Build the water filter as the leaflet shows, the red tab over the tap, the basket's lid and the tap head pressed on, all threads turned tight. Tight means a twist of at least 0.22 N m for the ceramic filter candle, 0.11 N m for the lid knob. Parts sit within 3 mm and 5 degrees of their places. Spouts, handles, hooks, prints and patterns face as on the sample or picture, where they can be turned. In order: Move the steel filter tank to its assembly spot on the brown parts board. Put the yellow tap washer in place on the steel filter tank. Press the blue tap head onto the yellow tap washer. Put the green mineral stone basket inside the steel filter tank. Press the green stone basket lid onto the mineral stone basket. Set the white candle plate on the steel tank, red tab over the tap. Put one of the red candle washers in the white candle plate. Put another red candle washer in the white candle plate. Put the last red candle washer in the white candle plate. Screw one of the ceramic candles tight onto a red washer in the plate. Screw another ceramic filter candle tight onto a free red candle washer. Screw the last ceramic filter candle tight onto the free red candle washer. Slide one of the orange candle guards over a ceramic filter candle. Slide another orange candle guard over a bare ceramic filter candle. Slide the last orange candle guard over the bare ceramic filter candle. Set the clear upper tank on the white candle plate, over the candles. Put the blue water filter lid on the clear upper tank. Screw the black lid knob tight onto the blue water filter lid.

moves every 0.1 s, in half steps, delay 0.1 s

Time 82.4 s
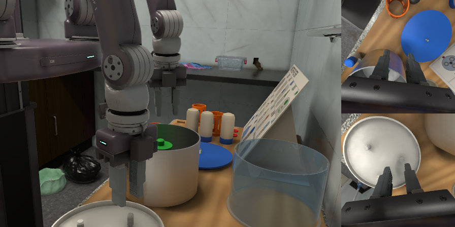C515 R484571366500600500569500573029e459450380 L501553445504599511598494517036e473436462

R500512506 L507532606510518499500
L507532606508518499505
R498498500500500498500 L507534606508516499500
L509532606510516499500
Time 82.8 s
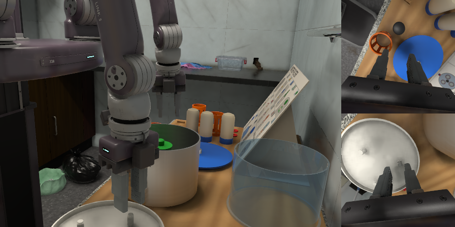C515 R485574367500600500569500572029e461453381 L503559464505599516600494505041e478438470

L509532604508516499500
L507534604508514499500
L507536604508512499500
L506538600508514499503
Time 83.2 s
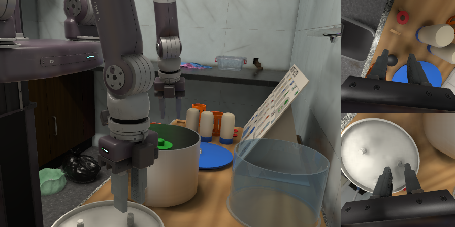C515 R485574367501600500569500572029e461453380 L505568489507598521600495492041e484444482

L506542588510518501500
L507544572510518501500
L503538544508514499500
L499530518506510500500
